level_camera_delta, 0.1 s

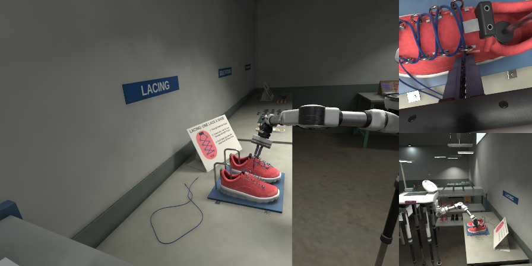R 282 528 1059, -42 85 -32, -88 -30 36, 4. Base. Camera 639, -3 32 95, 100 9 0

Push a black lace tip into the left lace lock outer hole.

R503495507500500500496
